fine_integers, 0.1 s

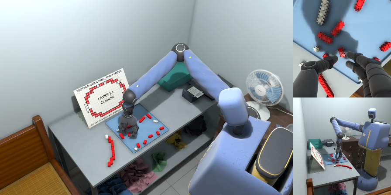R 718 5 830, 0 0 -100, -93 -36 0, 23, tips 0 -24 176, 15 22 178, -15 22 178. Base. Camera -61 921 2320, 41 -59 -69, -80 -60 3
71760,497,82956,25869,-17814,33,2292,0,-2359,17640,1517,2189,17825,-1517,2177,17798,0,0,0

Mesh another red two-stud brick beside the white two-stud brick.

71772,591,81517,25882,-17806,25,2298,0,-2363,17636,1517,2156,17847,-1517,2165,17803,1,0,-1
